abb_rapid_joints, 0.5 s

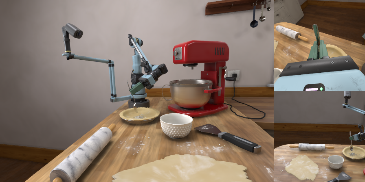R joints -2 -1 138 -59 102 -84, 225 -173 167, -18 -84 -51, -98 20 2, 9. Camera 921 -559 299, -85 50 -16, 52 85 -5
MoveAbsJ [-1.7,-1.1,137.6,-58.9,101.8,-84.1], vmax, fine, tool0;
g_MoveTo 9.0;

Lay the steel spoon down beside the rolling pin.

MoveAbsJ [12.0,-0.7,122.0,-44.6,91.0,-87.5], vmax, fine, tool0;
g_MoveTo 0.0;
